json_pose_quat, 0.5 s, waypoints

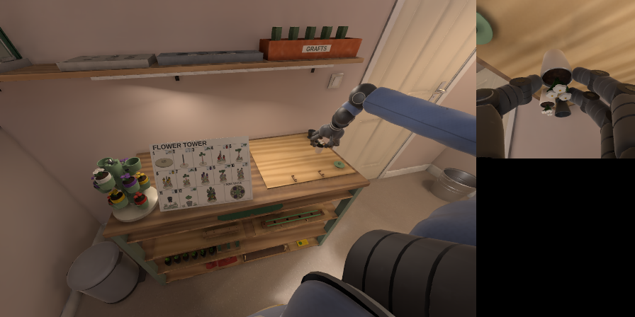R 636 -804 114, 39 -27 -88, 71 69 10, 35, tips 0 -30 176, 15 31 179, -15 25 177. Base. Head -25 39. Camera 131 -46 647, 70 -32 -63, -42 -91 -1
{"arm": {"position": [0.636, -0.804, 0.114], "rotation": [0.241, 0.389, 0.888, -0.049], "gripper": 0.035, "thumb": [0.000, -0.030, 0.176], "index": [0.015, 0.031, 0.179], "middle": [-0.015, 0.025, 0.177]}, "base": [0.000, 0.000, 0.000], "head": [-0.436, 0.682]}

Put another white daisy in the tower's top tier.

{"arm": {"position": [0.619, -0.685, 0.141], "rotation": [0.237, 0.389, 0.889, -0.047], "gripper": 0.021, "thumb": [0.000, -0.028, 0.176], "index": [0.015, 0.025, 0.177], "middle": [-0.015, 0.026, 0.178]}, "head": [-0.434, 0.682]}
